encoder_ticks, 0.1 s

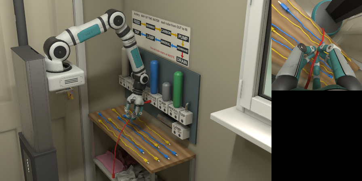R joints 4 63 98 -6 38 -78, 480 -48 929, -32 -4 -95, 18 98 -10, 16, tips 0 -16 146, 15 -5 145, 9 12 145, -10 13 145, -14 -5 146. Torso joints 945. Base. Camera -578 -1834 1956, 48 79 -38, 85 -52 -1
2097,2765,3163,1978,2475,1164,16,0,-16,146,15,-5,145,9,12,145,-10,13,145,-14,-5,146,945,0,0,2048

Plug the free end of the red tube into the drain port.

2098,2769,3166,1976,2468,1165,8,0,-14,145,12,-4,144,7,9,144,-7,9,144,-11,-4,144,945,0,0,2048
